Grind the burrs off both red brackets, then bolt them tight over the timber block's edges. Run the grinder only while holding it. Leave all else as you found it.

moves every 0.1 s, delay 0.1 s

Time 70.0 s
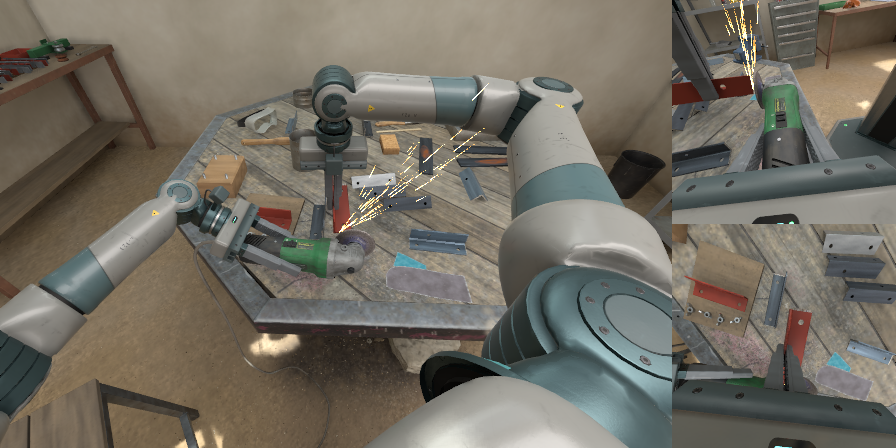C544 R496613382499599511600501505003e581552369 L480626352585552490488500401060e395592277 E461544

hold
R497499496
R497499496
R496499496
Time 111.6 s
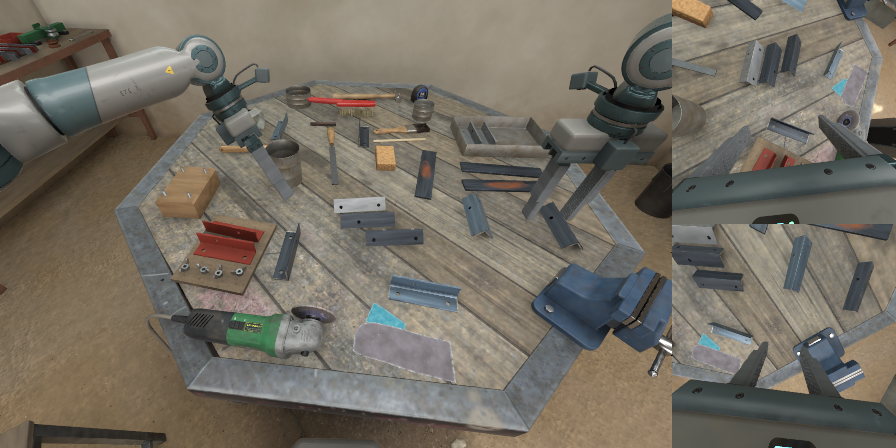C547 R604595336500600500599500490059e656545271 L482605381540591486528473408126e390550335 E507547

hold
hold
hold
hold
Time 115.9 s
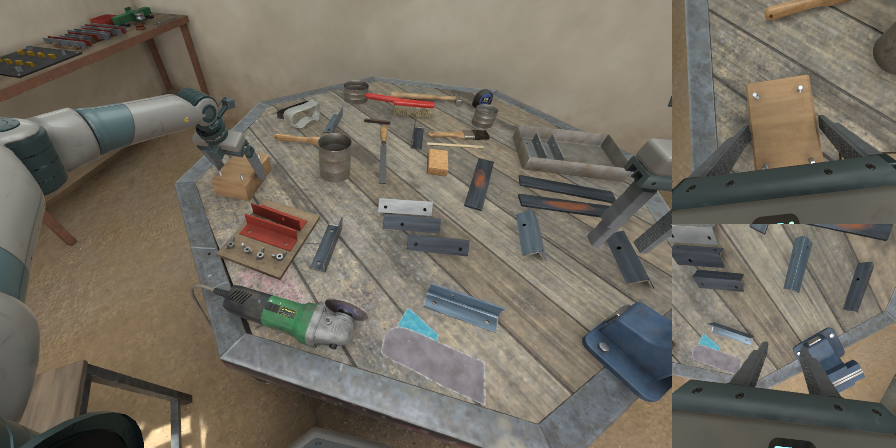C547 R613595327500600500598500481059e659545258 L425644434509594533596500473126e384562336 E511547

hold
L500503500
hold
hold
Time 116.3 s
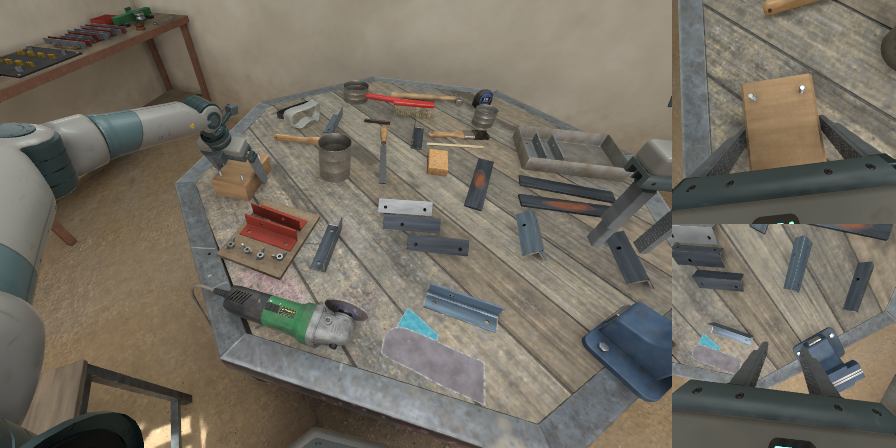C547 R613595327500600500598500481059e659545258 L425646435509594534596500473126e385563336 E511547

L500499499500500500460
L500499499500500500460
L500499499500500500460
L500499499500500500490
L500499499500500500490
L500499499500500500490
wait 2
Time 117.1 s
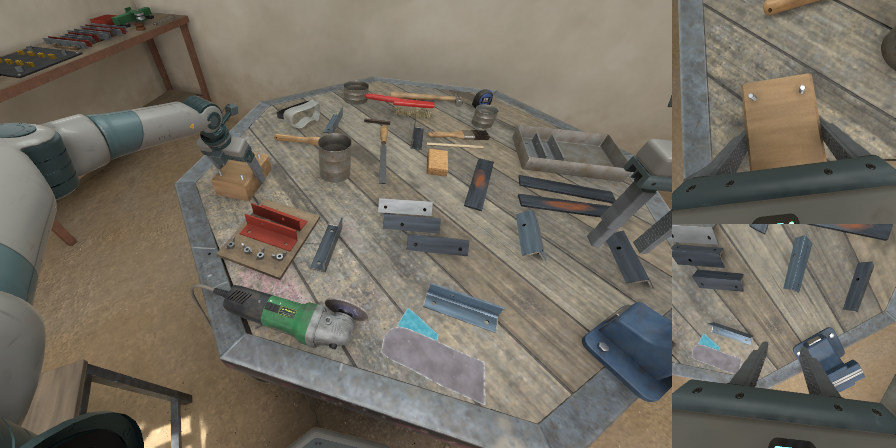C547 R613595327500600500598500481059e660545258 L425646435509594533596500473110e385563336 E511547

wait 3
L500490499
L500479499
L500461499
L501443500
L500428498
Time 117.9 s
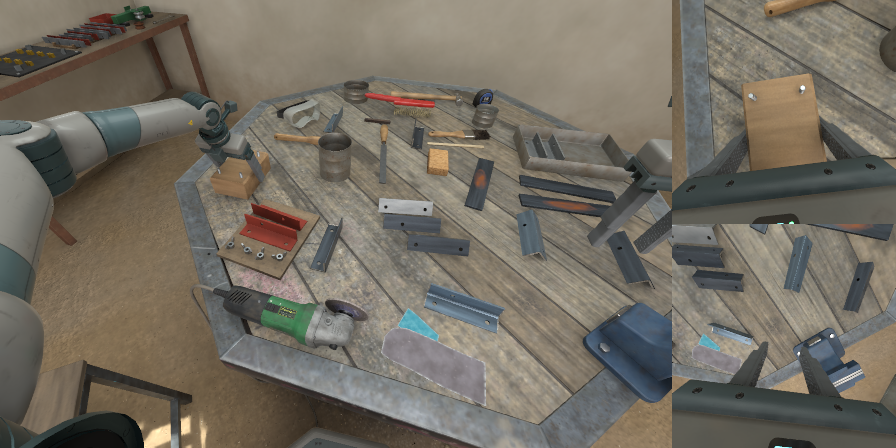C547 R613595327500600500598500481059e660545257 L425641434509594533596500473110e384559335 E511547

L501425498
L502427497
L505433494
L514444486500499500500e499475498
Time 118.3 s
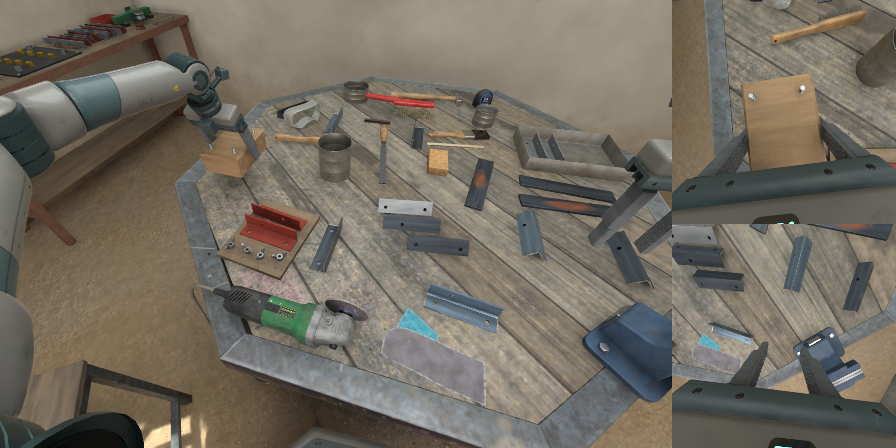C547 R613595327500600500598500481059e660545257 L426619434509594533596500473110e382549335 E511547

L525456476500498500500e497478496
L539471464500498500500e497484497
L548482456500498500500e499487498
L554490450500498500500e501493500
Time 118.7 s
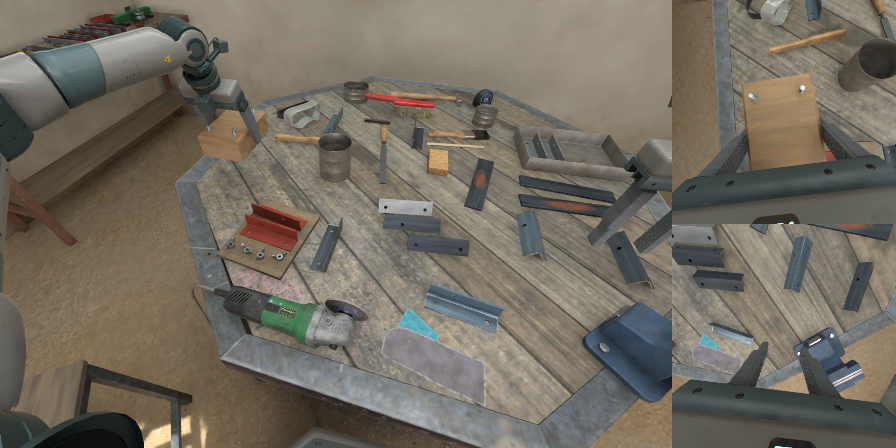C547 R613595327500600500598500481059e660545257 L434607427508594533597501475110e380544333 E511547

L556493448500497499500e506492503
L557494447e510494506
L558495447500497499500e515494509
L558494447e521492512
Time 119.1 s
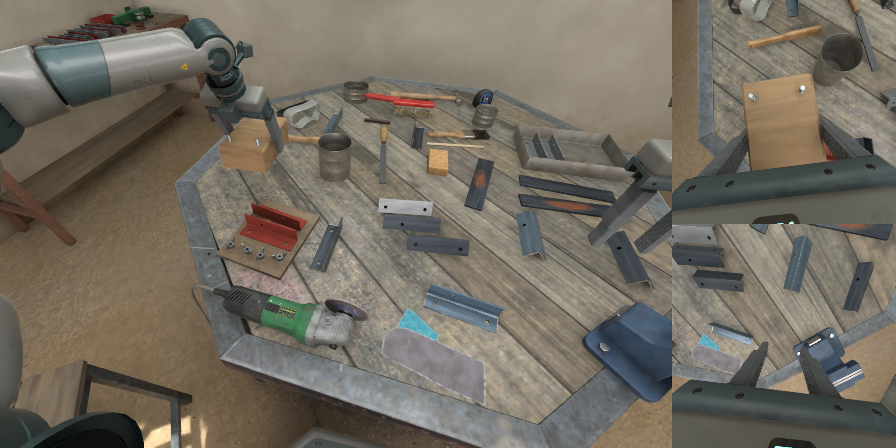C547 R613595327500600500598500481059e660545257 L452605411507594534598500478110e382541334 E511547

L558495446500497500500e525492514
L558495447e530492516
L558495446499498500500e533492517
L558495447500498499500e538493518
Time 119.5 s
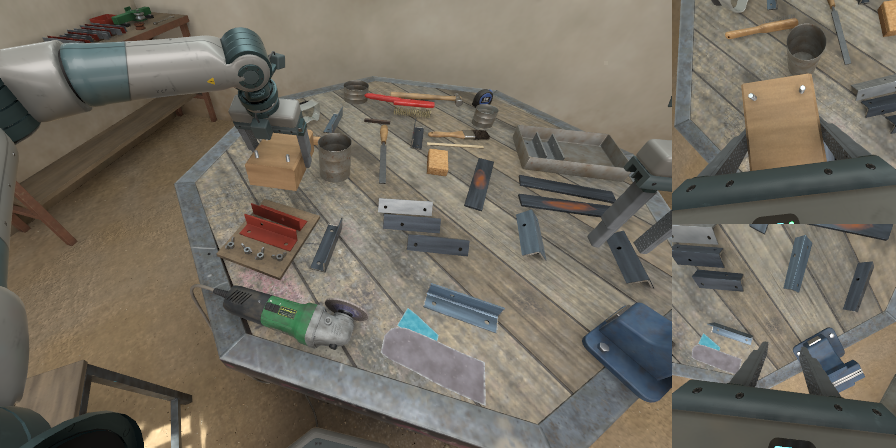C547 R613595327500600500598500481059e659545257 L471605395506594534598501482110e390538339 E511547

L557495447500497499500e542492518
L557495447500497499500e549493519
L557494447500497500500e552490518
L557494447e557490517
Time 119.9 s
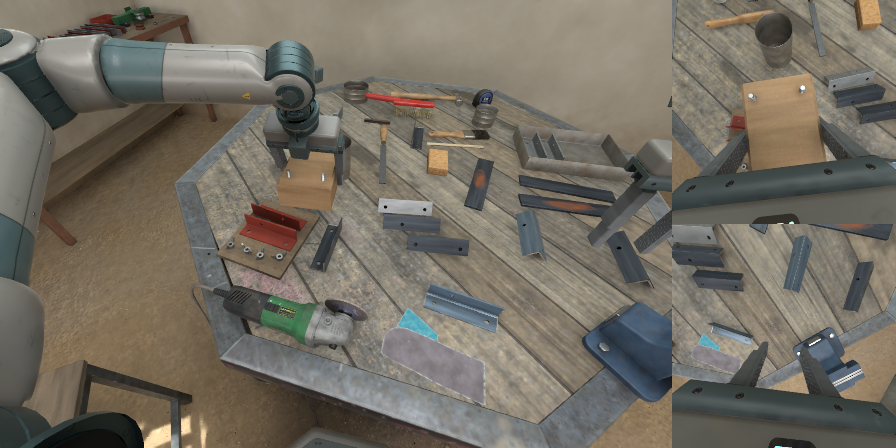C547 R613595327500600500598500481059e659545258 L490604378505594534599500485110e404536345 E511547

L557494447500498500500e561491515
L555495448499498500500e563493513
L552495450499498499500e561495510
L543495458500498499500e554495506
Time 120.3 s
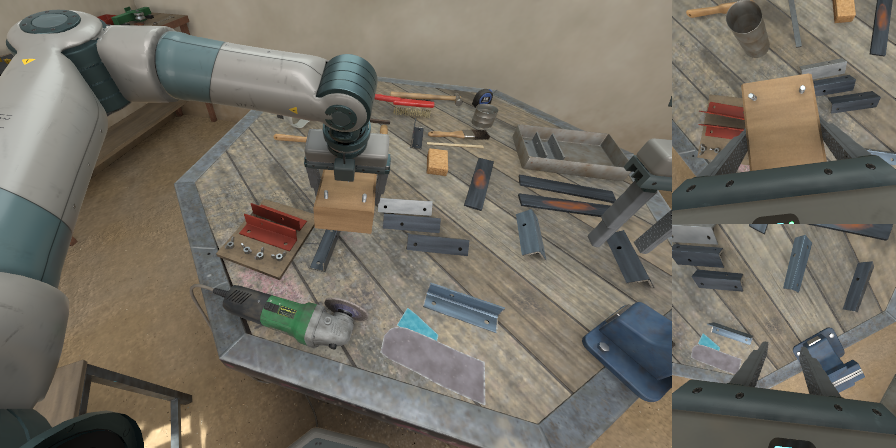C547 R613595327500600500598500481059e659545258 L508604362504594534599501488110e424533349 E511547

L532496468e542496503
L519496480e526497501
Le513498500
L502496496500500500500
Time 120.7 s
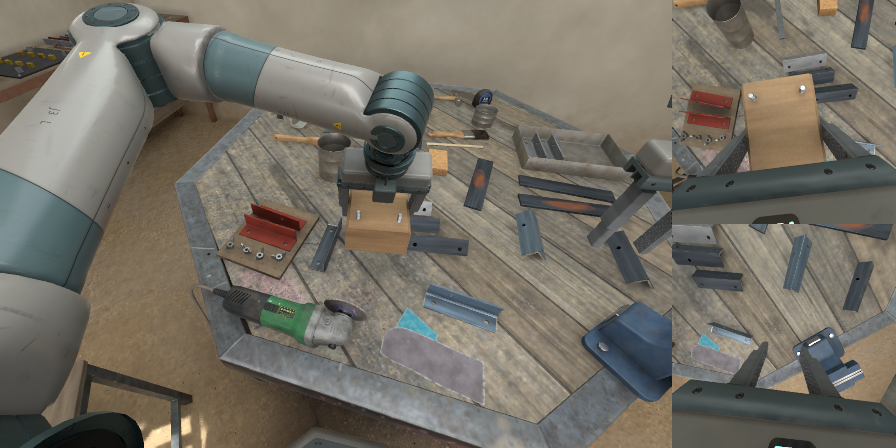C547 R613595327500600500598500481059e659545258 L519604352503594534599500489110e434532350 E511547

hold
hold
hold
hold
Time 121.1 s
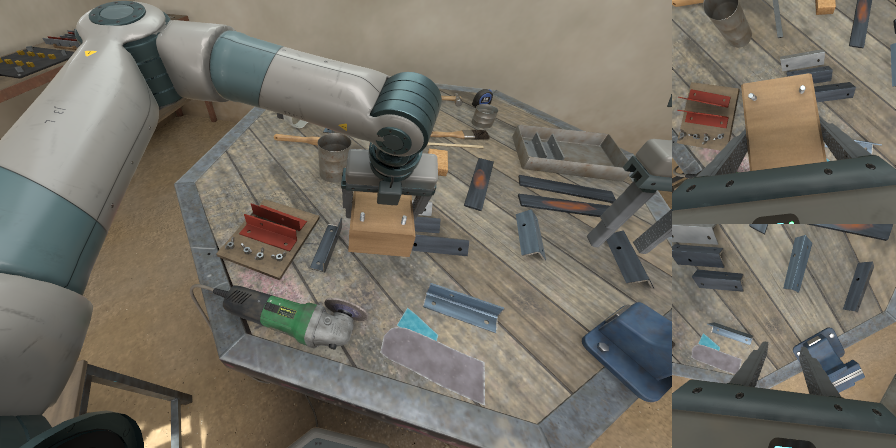C547 R613595327500600500598500481059e659545258 L519604352503594534599500489110e435532350 E511547

L498495498
L497495498
hold
hold
hold
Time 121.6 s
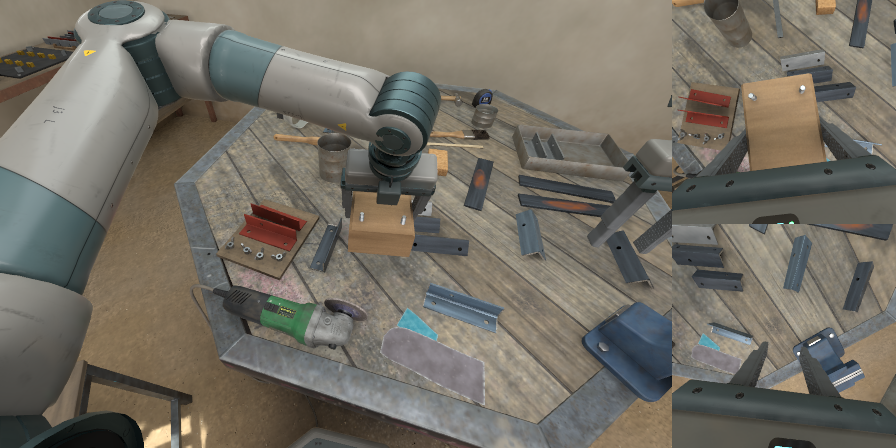C547 R613595327500600500598500481059e659545258 L519604352503594534599500489110e435532350 E511547

L499496499
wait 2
L499502498
L498510498
L498522498
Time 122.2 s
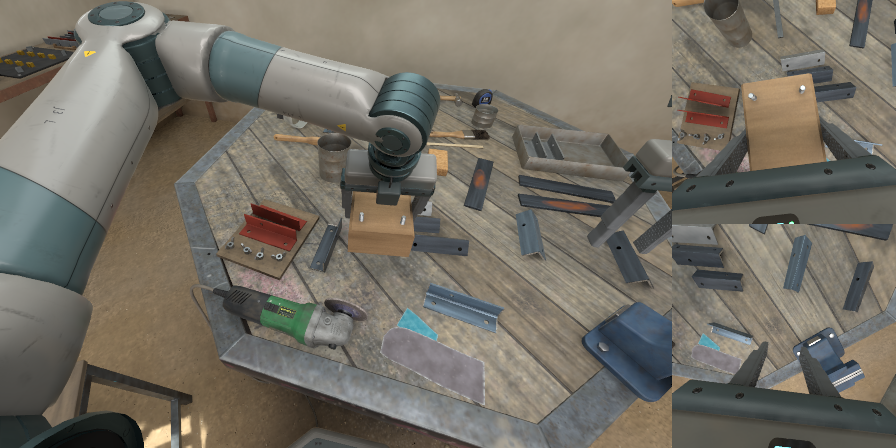C547 R613595327500600500598500481059e659545258 L519605352503594534599500490110e435533351 E511547

L498532498
L498539498
L498543497e504529503
L498544497e502531503
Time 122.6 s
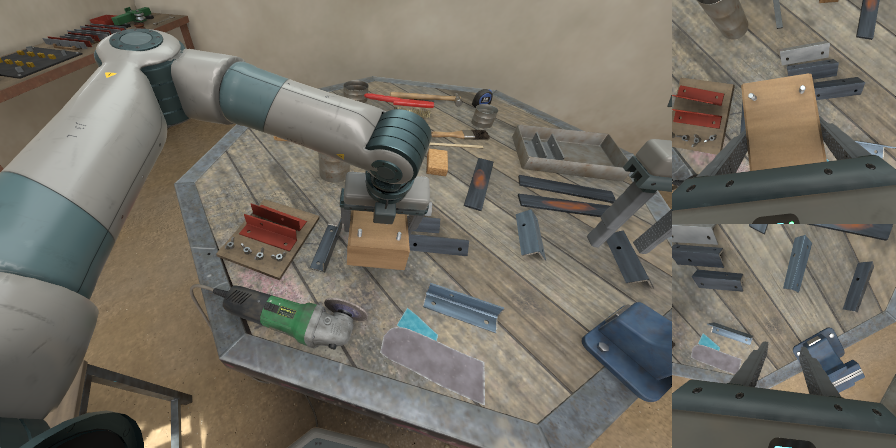C547 R613595327500600500598500481059e659545258 L519618352503594534599500490110e436541352 E511547

L498544497e503532502
L497544497500499500500e503532502
Re499500503 L497543497e503531501
L498539497e503527500
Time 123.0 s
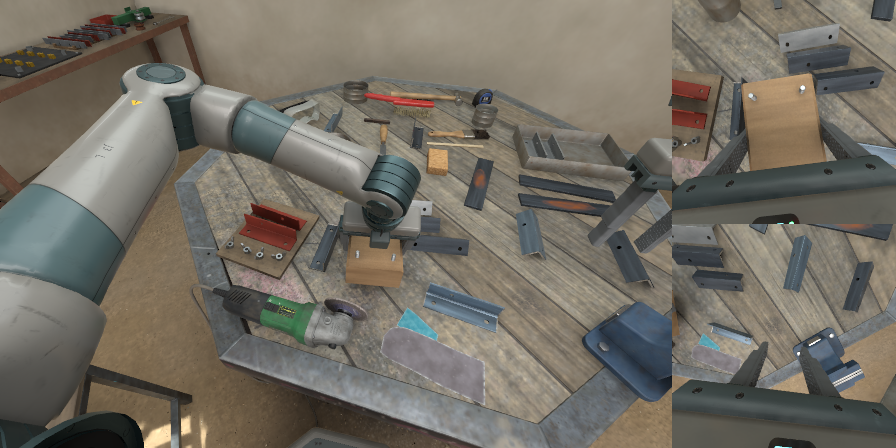C547 R613595327500600500598500481059e659545258 L518634351503594534600500490110e437552352 E511547

L498533498e503525499
L498523498e502518499
L498515498e502513499
L499508498e500506500
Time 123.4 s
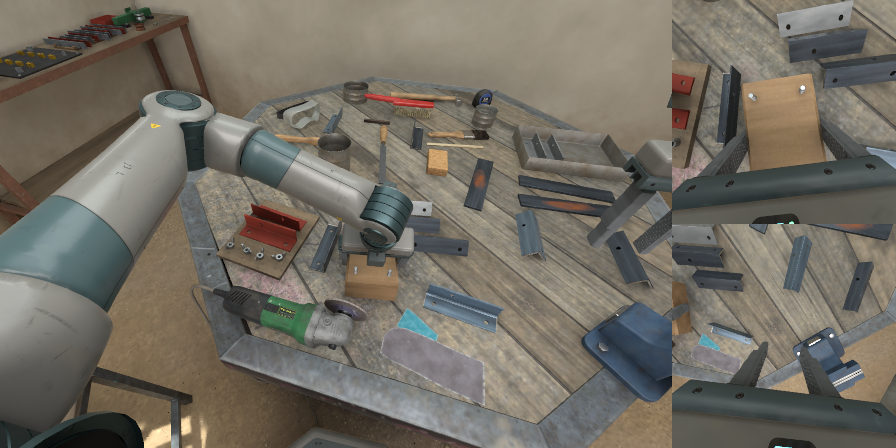C547 R613595327500600500598500481059e659545258 L518644351503594534600500490110e437560352 E511547

L500503498e500504500
L499500499e500501500
L499501499500500500518
hold
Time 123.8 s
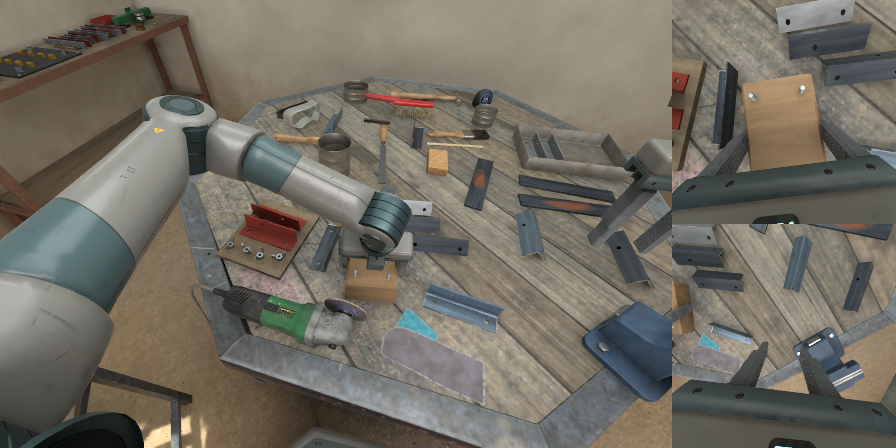C547 R613595327500600500598500481059e659545258 L518646351503594534600500490110e437560352 E511547

hold
hold
L499499499
L499491498
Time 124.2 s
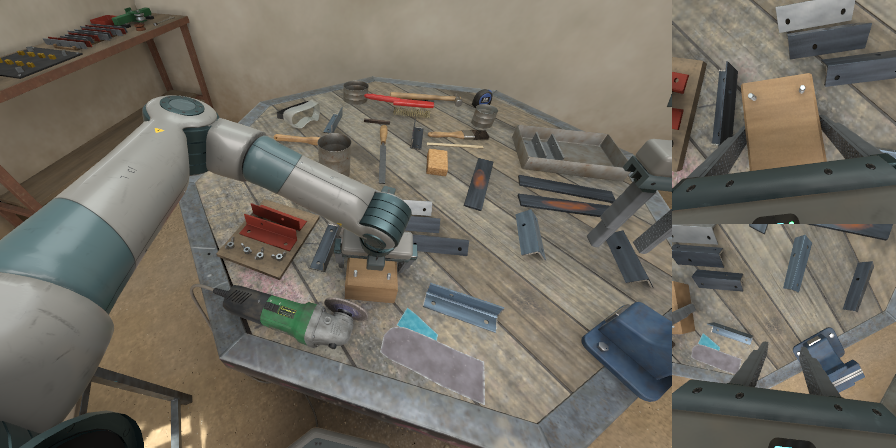C547 R613595327500600500598500481059e659545258 L518646351503594534600500490128e438561352 E511547

L499481497
L498466496e498478501
Re500498500 L498453495e497468501
L498443494e497460500
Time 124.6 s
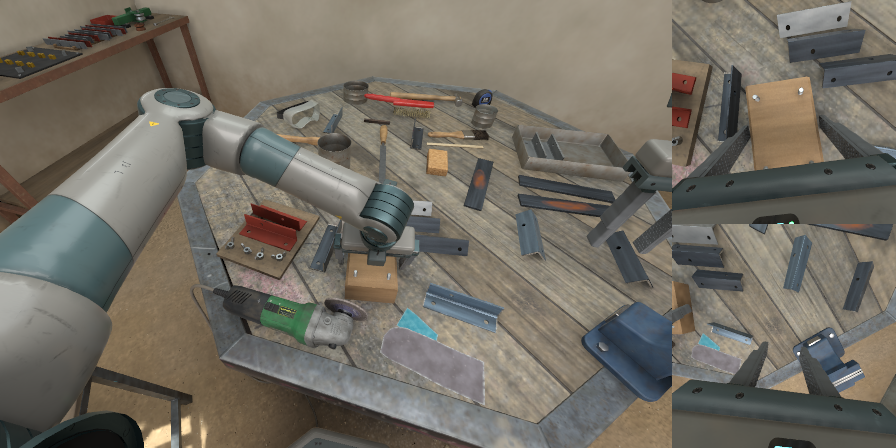C547 R613595327500600500598500481059e659545258 L518638351503594534600500490128e437555352 E511547

L498440494e497458499
L496439495499499499500
L492443497499496498484
L479457503496488497500
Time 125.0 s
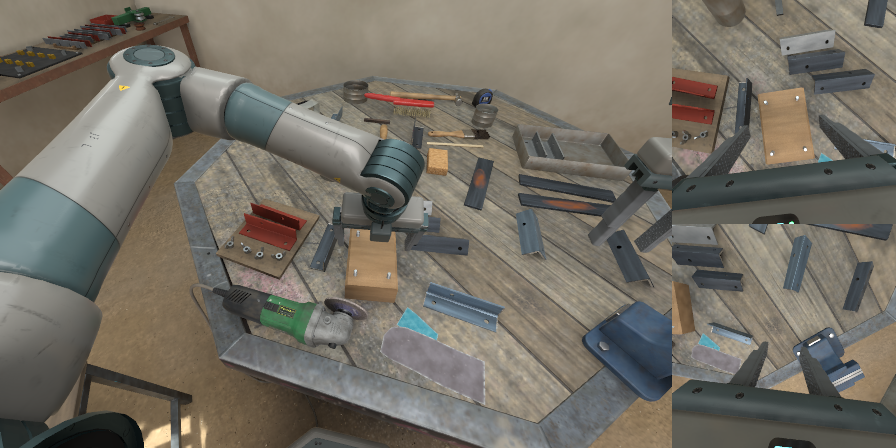C547 R613595327500600500598500481059e659544258 L517618349504594534600499492116e434541352 E511547

L466471511494480494474
L450488521490469492500
L438500527488462491478e431511489
L431509530487457491500e428515485
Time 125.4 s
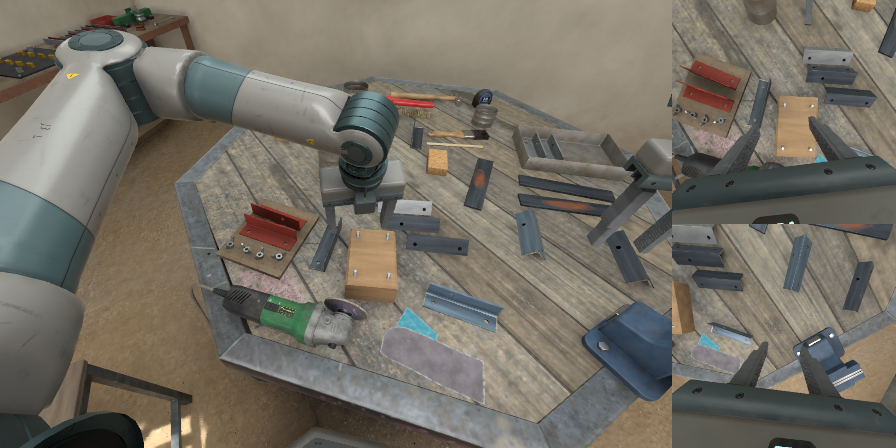C547 R613595327500600500598500481059e659544258 L504612355502597526597492521068e418540350 E511547

L429511531487455492478
L428512531487454493500
L428512531488454495478
L429514531488456497500
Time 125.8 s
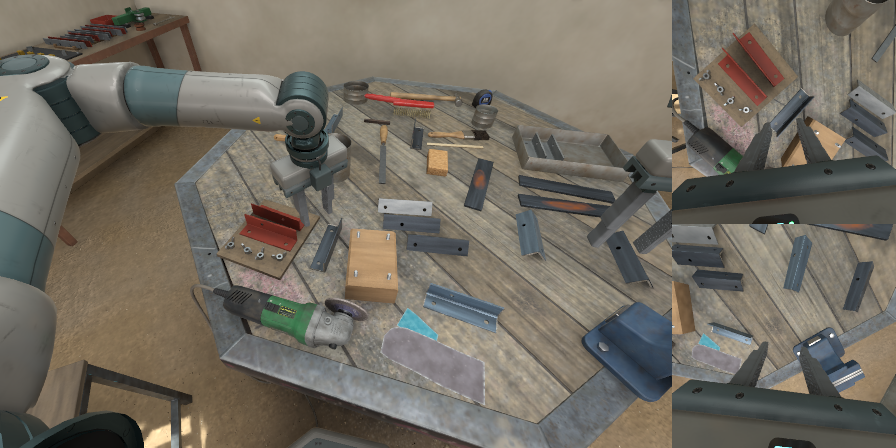C547 R613595327500600500598500481059e659545258 L481616365501599512574491567024e396546343 E511547

L432516530489459498500
L440521527492468499500e468513483
Re499503503 L450525523495478500500e475511487
L464525516497488501500
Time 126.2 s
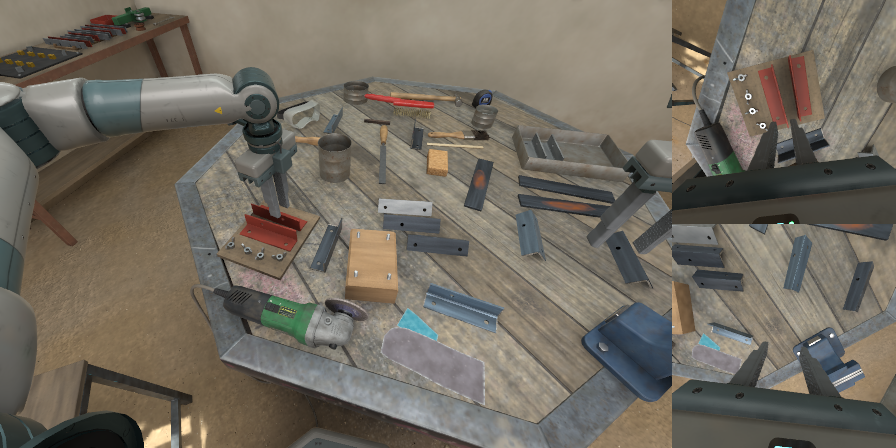C547 R613595327500600500598500481059e660545258 L461623374501600501542499591024e384551336 E511547

L475522511499494501497
L486513506500498500497
hold
hold
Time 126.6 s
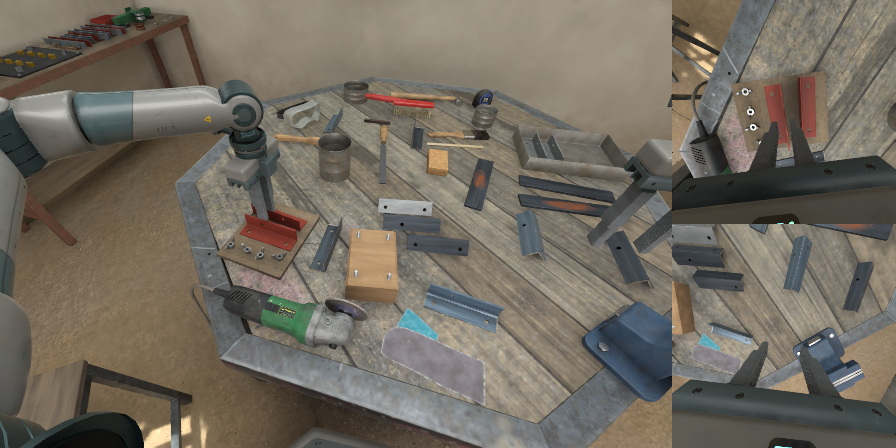C547 R613595327500600500598500481059e659545258 L455628377501600500537500593021e381553334 E511547

hold
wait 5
L501499499
hold
hold
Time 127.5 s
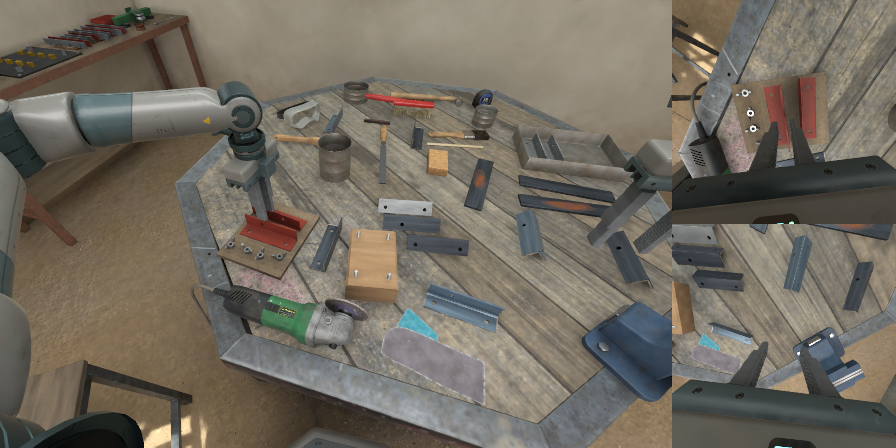C547 R613595327500600500598500481059e659545258 L455628377501600500537500593021e381553334 E511547

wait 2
L499503500
L499508500
L499517500500500501500
L500524499
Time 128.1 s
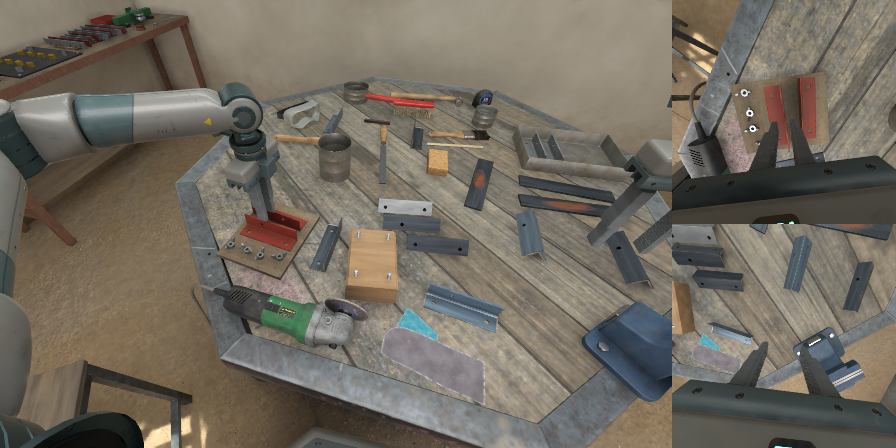C547 R613595327500600500598500481059e659545258 L455630377501600500537500593021e381554335 E511547

L500528499
L500528499
L499522499
L499515499
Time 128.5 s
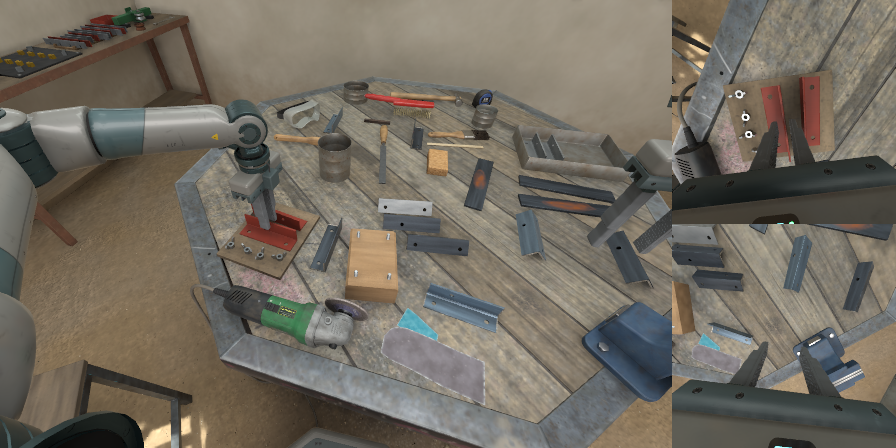C547 R613595327500600500598500481059e659545258 L455639377500600500537500593021e382558335 E511547

hold
L500503499
hold
hold
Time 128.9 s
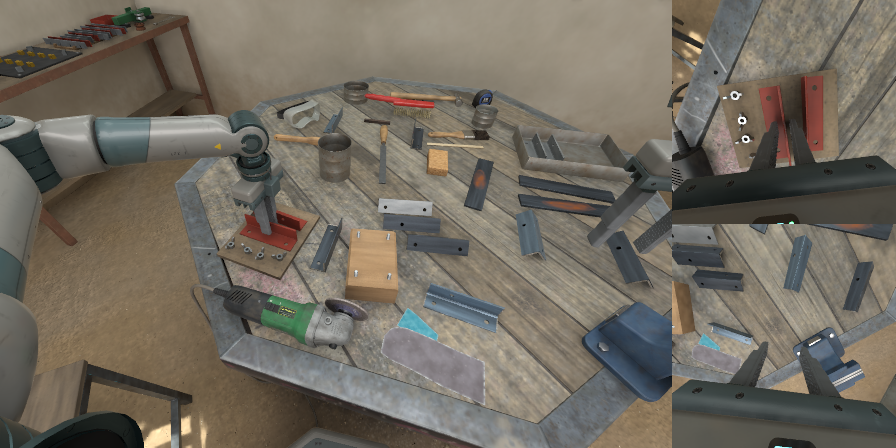C547 R613595327500600500598500481059e659545258 L455642377500600500537500593021e382559335 E511547

L499499500500500500479
hold
hold
hold
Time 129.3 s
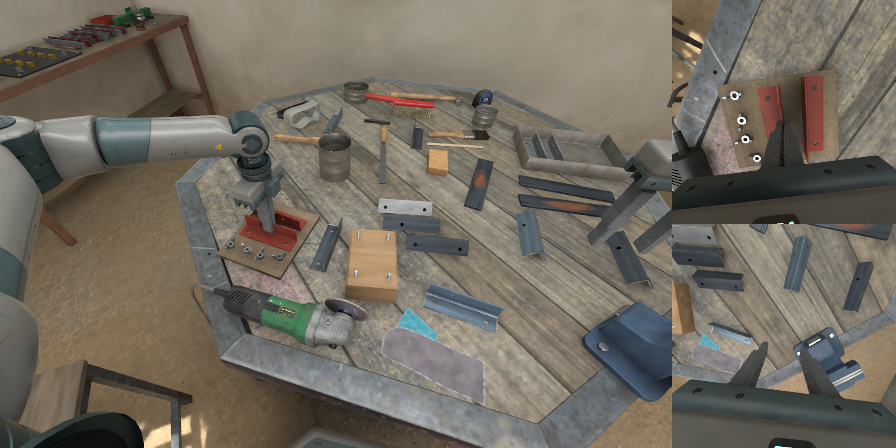C547 R613595327500600500598500481059e659545258 L455642377500600500537500593003e382559335 E511547

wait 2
R492499502501496504500 L500491499
R483499506503491509500 L500482499
R469499512506483516500 L501468499500501499500
R457498516508477522500 L502457498500503498500
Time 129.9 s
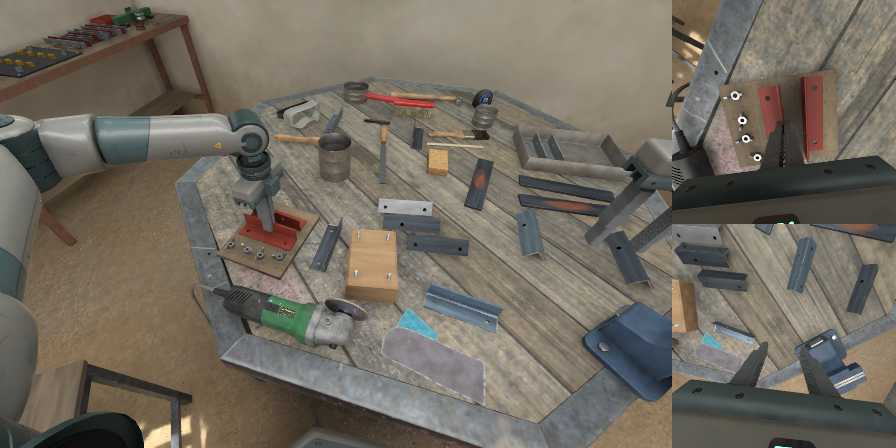C547 R610595328494600502599506487059e660546258 L455639377500600500537500593003e382558335 E511547

R449497520512473526500 L508453497500509495500e496481498
R444496522515471528500 L514456494500517491500e494483497
R442496522518471528500 L523464493500528485500e491490495
R442495522520471528500 L529472490501536480500
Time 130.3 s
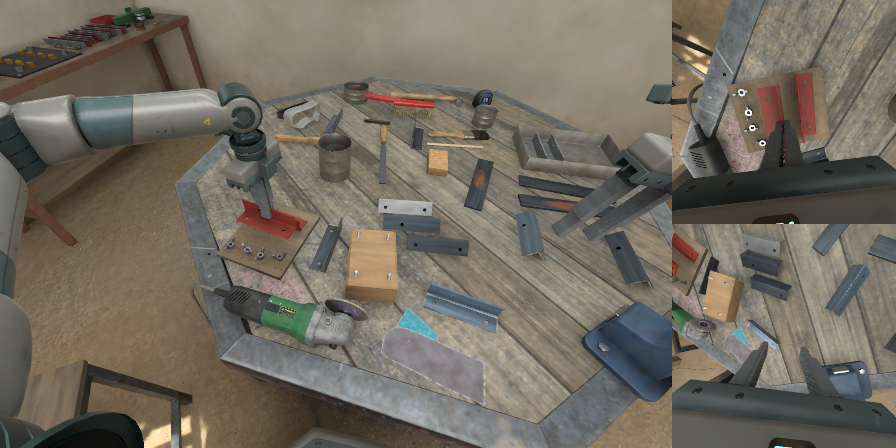C547 R594595335466594508593533519059e659552258 L458626376506600500548497588003e380552333 E511547

R442494523523473528500 L534477489504542476500
R443493523525474528500 L537479488507545474500
R443492523528476528500 L538478488510545473500
R444492523530478527500 L537478487513545472500
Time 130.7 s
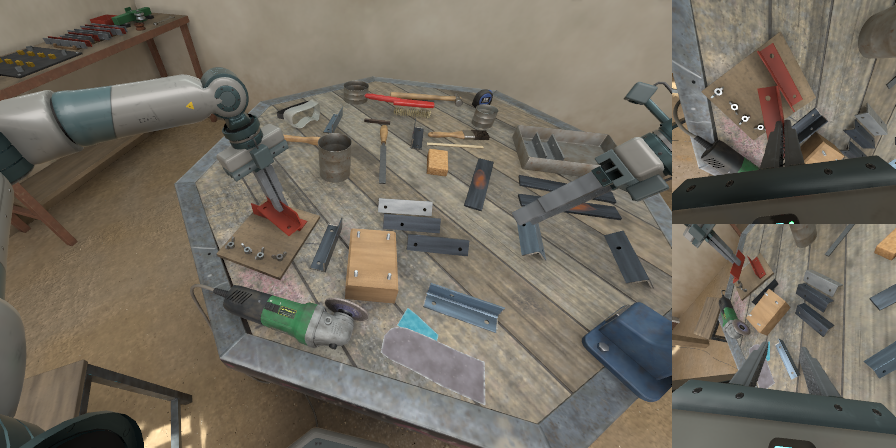C547 R575593342436575513568549555059e658561261 L469618373530595495579477557003e376555330 E511547

R445492522532481527500 L537478488516543471500
R445491522533483526500e486546514 L537478488519542470500
R446491522534486526500 L537478488522539470500
R447490522535488526500 L537477488525537469500
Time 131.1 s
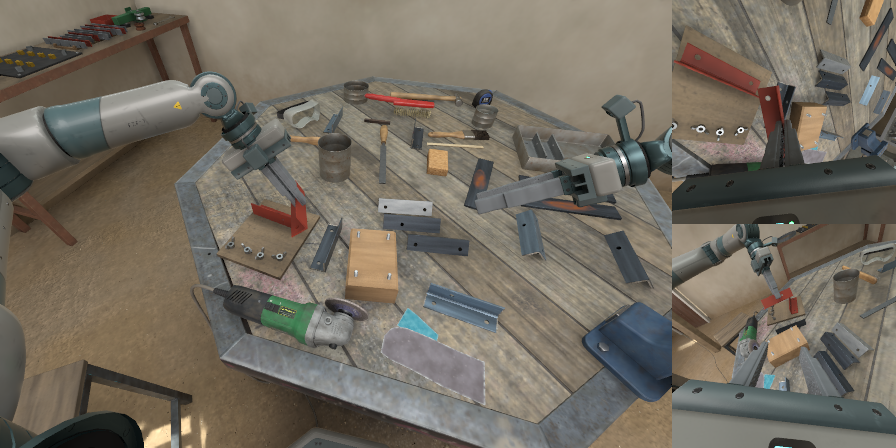C547 R557590350413547517538541583059e654575265 L481612369556582490583445508003e373563328 E511547

R450491521536491525500 L536477488528535469500
R453491519535494524500 L536476488530533468500
R461492516529496520500 L535476488532530468500
R471493512522498515500 L535476488534527468500
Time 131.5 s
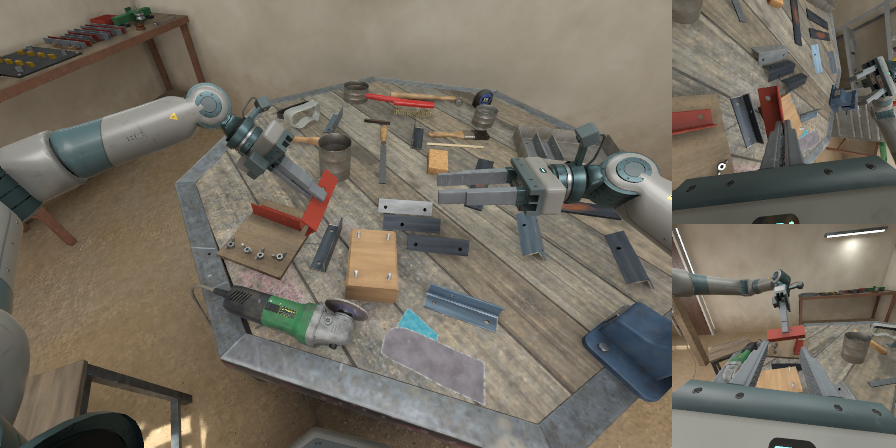C547 R541588356403514519521513597059e644596270 L493605366577563486553426459003e373573326 E511547

R483495507514499509500 L535475488536524467500
L534475487538521467500
R501500499500500500500 L496502500495497504500
hold
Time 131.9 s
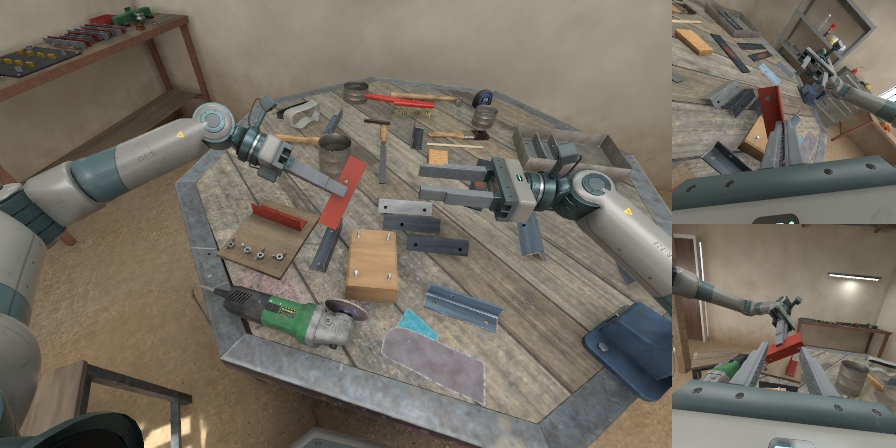C547 R537587358402504519519503598059e641601271 L505597362591539484512438423003e376585324 E511547

hold
hold
hold
R500499499500500500500
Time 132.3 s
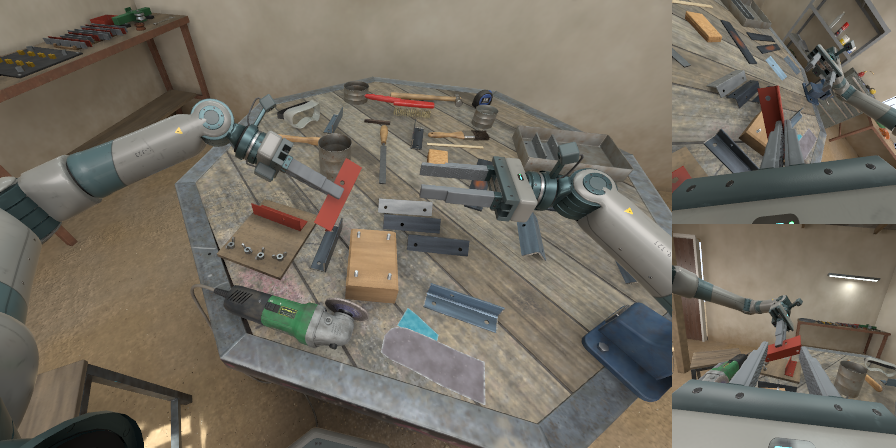C547 R537586359402504519519503598059e641601271 L500601364585550484531428438003e374578325 E511547

Re501496502
Re503493502
Re505490501
hold
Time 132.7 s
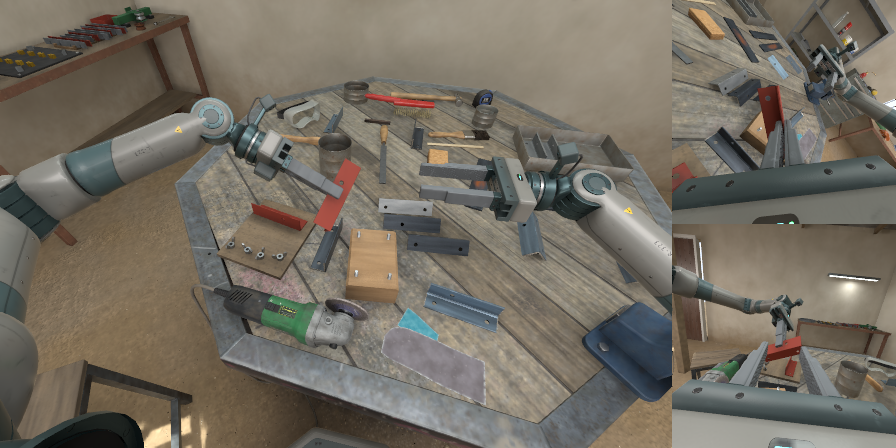C547 R537586359402503519519503598059e641599271 L500601364585550484531428438003e374578325 E511547

hold
hold
hold
R500494499 L504490498505503495500
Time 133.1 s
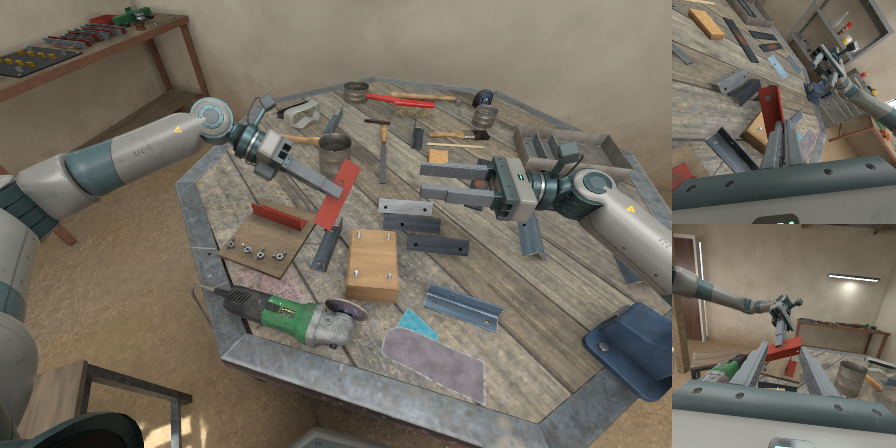C547 R537586359402504519519503598059e642598271 L500601364585550484531428438003e374578325 E511547

R499489499500500499500 L510480496510506489500
R499480499500500498500 L518464493519510480500
R498473499501500497500 L524452491526512473500
R498467499501500497500 L528443489532513468500
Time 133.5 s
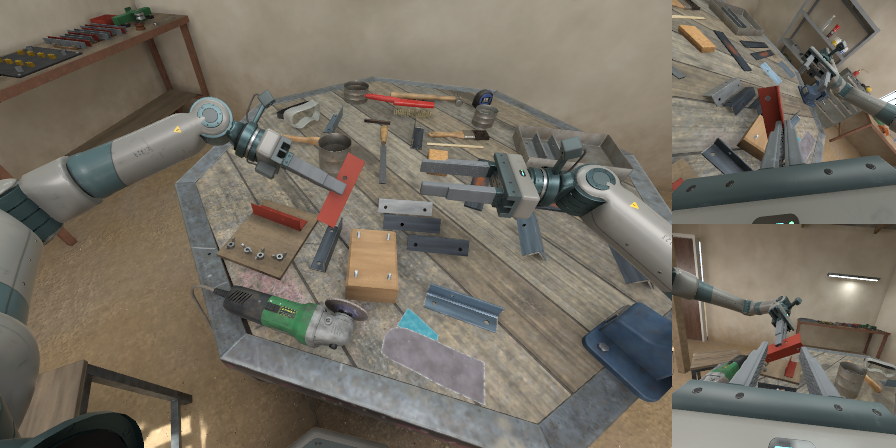C547 R537583359402505519519503598059e643595273 L503594363590541484517434427003e375583324 E511547

R498465499501500497500 L530438489535511465500
R498464499500500497500 L530436489537508463500
R498463499500500497500 L528438489536505464500
R498463499500500497500 L524445490532503468500
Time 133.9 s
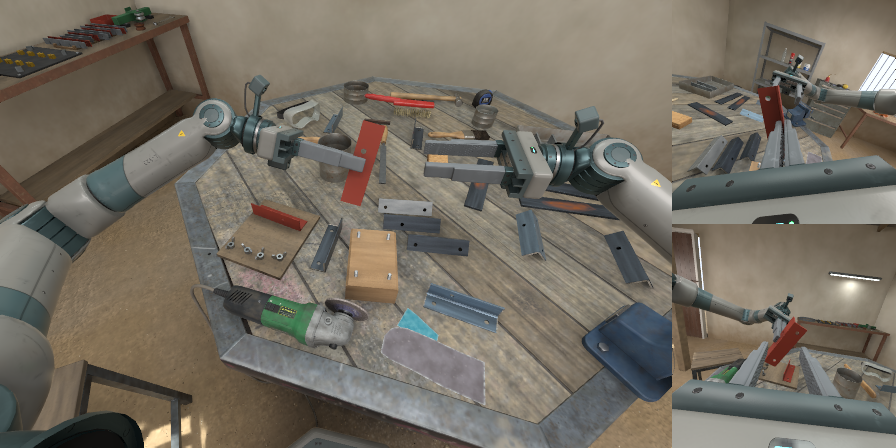C547 R536572359402508519519502598059e644587276 L513575360598511483487467407003e383597324 E511547

R498466499501500497500 L519455492526501473500
R499471499501500497500 L511470494517500482500
R499478499
R499486499 L501493498
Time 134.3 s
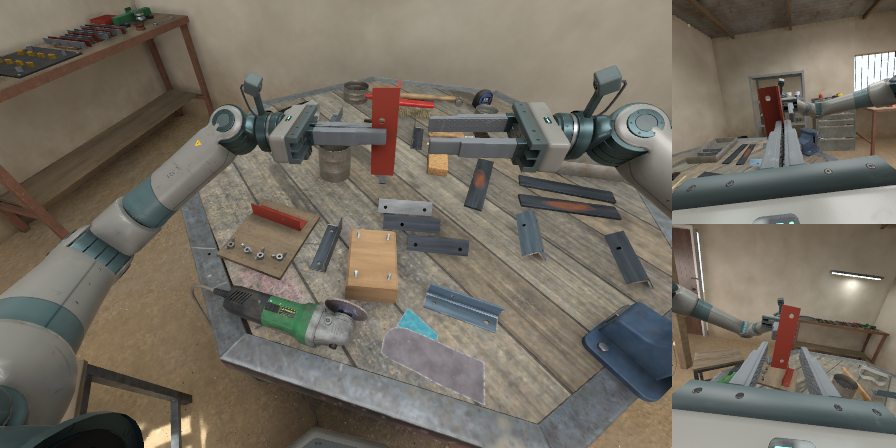C547 R535561359403511519519500598059e645580279 L519561357598489481481498402003e392607324 E511547

hold
hold
hold
hold
hold
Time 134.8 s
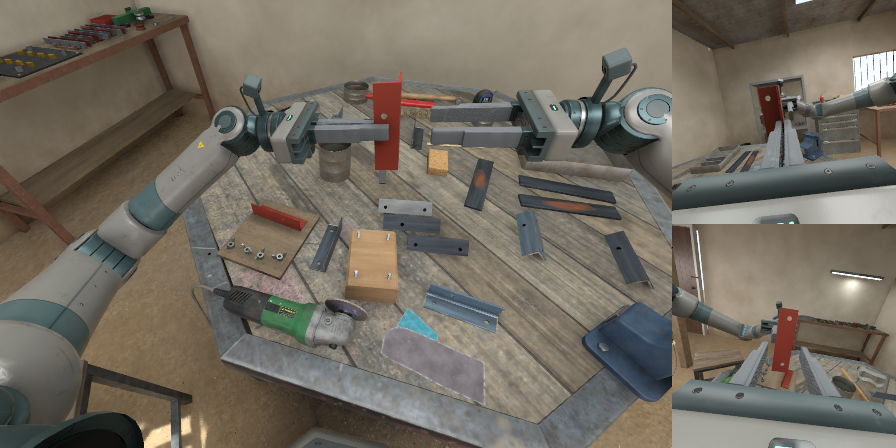C547 R535559359403512519519500598059e645579279 L519561357597488481481500402003e393607324 E511547

R500499499
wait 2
R496500500
R490501501
R481502502
R475503503500500501500
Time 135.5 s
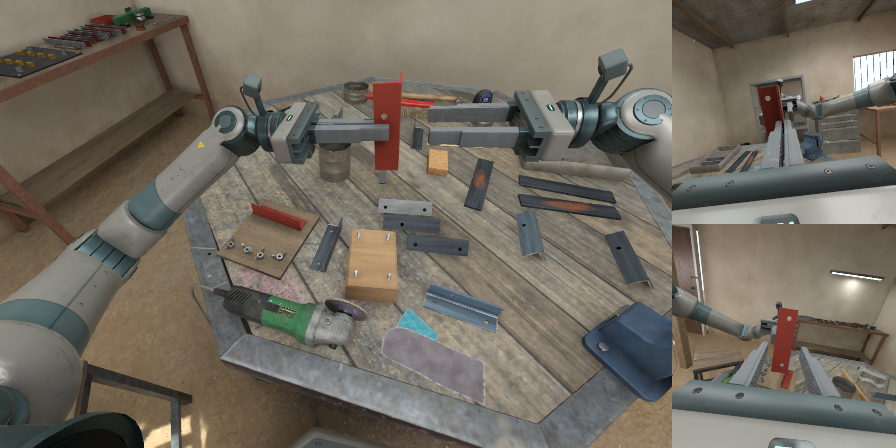C547 R533559360403512519519500598059e644580281 L519561357597488481481500402003e393607324 E511547

R473503503e488502516
R475502504e489501515
R481501502e491500512
R486500501e493501509
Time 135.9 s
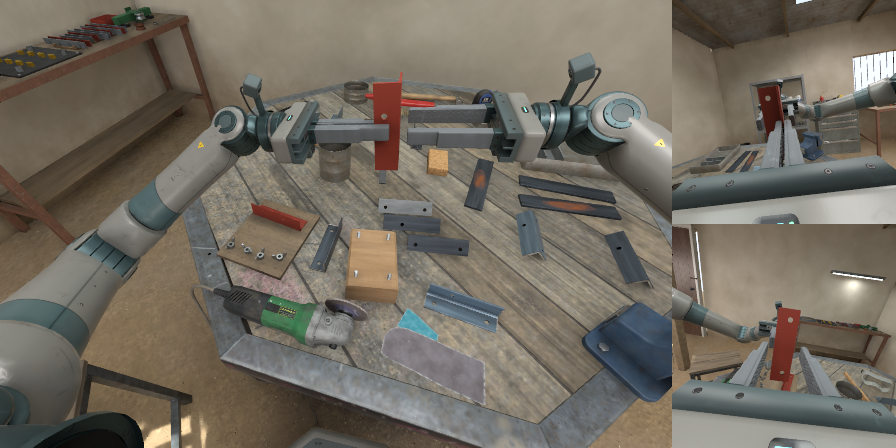C547 R525560361402511519519500598059e641580285 L519561357597488481481500402003e393607324 E511547

R492500500e495501506
Re497501504
hold
hold
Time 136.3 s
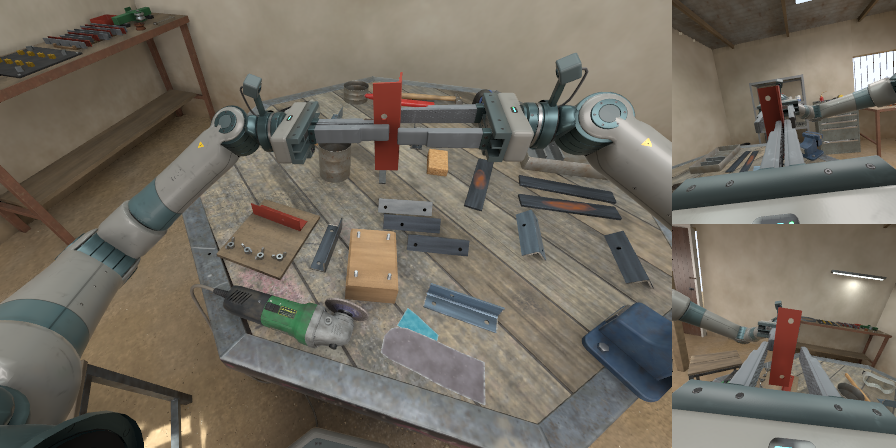C547 R523561361402511519519500598059e640580286 L519561357597488481481500402003e393607324 E511547

hold
R500499499500500500460
R500499498500500500460
R500499499500500500460
R500499499500500500490
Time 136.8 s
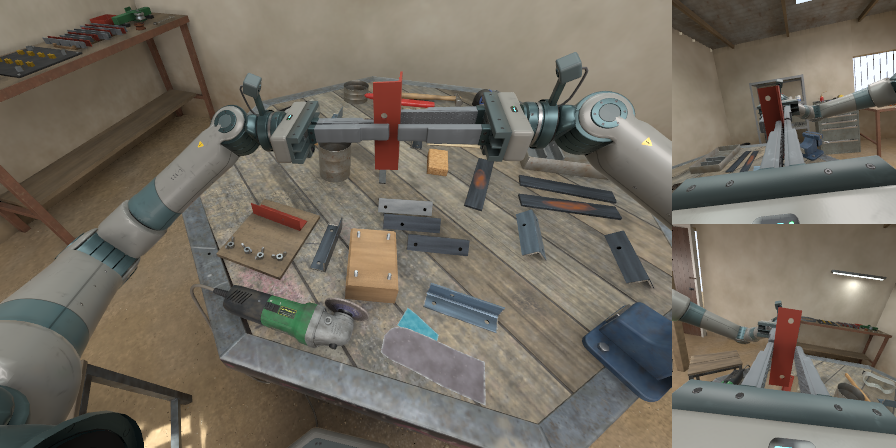C547 R523561362402511519519501598040e640580286 L519560357597488481481500402003e393607324 E511547

R500499499500500500490
R500499499500500500490
L500498498501500499500
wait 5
L500498499500500500519
hold
hold
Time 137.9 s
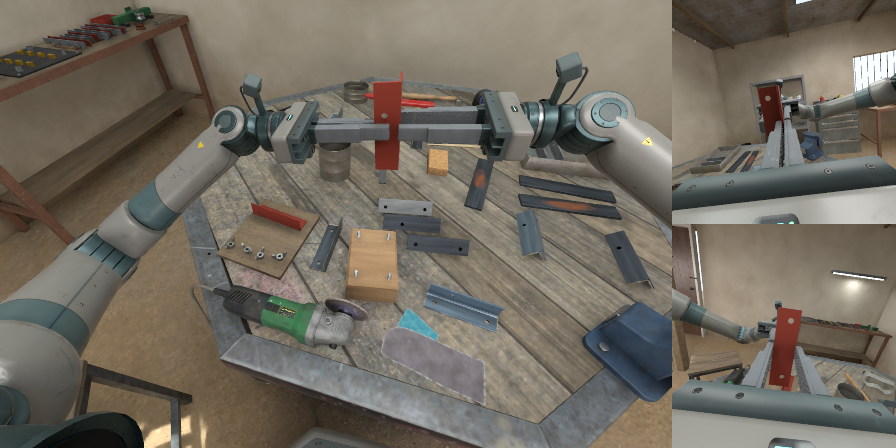C547 R523561362402511519519501598040e640580286 L519560357598488481481500402020e393607324 E511547

hold
R501498498 L495501499
R503498497 L488502501
R507499496499500500500 L478505503501500502500
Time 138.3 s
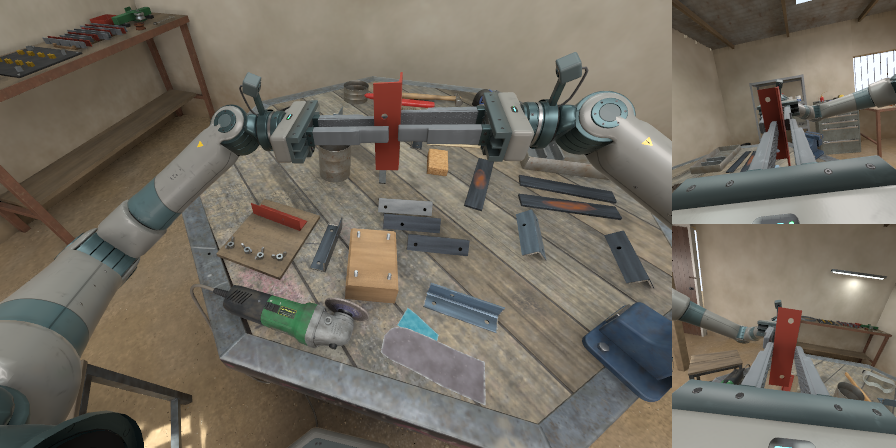C547 R524561361402511519519501598040e640580286 L518561358598488481481500402022e392607323 E511547

R509500495497500499500 L468509507502500505500
R507507495491501495500 L463517509505500511500
R501517494483503489500 L464527512507500519500
R493527493475506483500 L467535513509501526500
